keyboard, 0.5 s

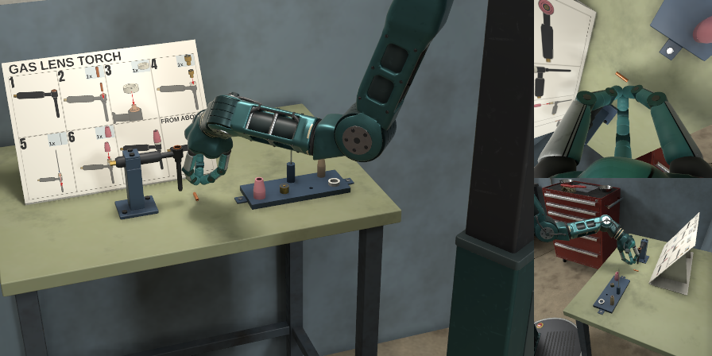R -154 847 1629, -23 93 28, 24 34 -91, 1, tips 0 -9 153, 7 4 153, -8 5 153. Base. Camera 1771, -1 46 89, 100 2 0

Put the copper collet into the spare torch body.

> a3 f9 w3 x1 thumb 0 4 -2 index -4 -2 -3 middle 5 -3 -3
